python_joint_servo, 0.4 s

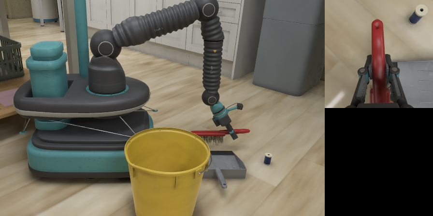R joints -6 64 113 6 -31 -1, 642 45 85, 56 0 -83, 1 -100 0, 20. Torso joints 50. Camera 205 -1216 798, 7 91 -42, 100 -5 4
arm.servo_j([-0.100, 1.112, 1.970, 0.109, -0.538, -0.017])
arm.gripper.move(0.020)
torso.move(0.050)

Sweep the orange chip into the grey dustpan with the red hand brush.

arm.servo_j([-0.206, 1.180, 1.904, 0.225, -0.535, -0.029])
arm.gripper.move(0.000)
